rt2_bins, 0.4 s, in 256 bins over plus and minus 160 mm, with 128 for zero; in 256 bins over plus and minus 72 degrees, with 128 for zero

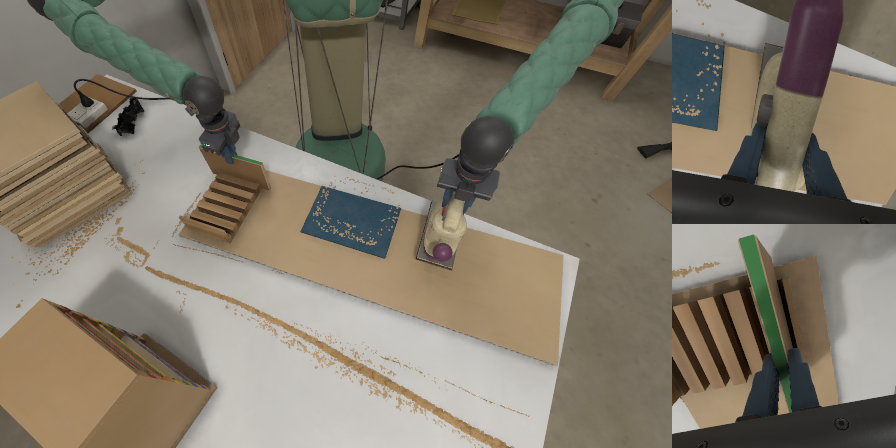R 642 -342 930, 0 0 -100, -91 42 0, 11. L 894 215 990, 0 0 -100, 42 91 0, 34. Base. Camera 1306 -76 1669, -49 1 -87, 8 100 -3

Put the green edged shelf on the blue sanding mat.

0 129 128 140 128 128 128 255 128 128 128 128 128 128 198 128 128 128
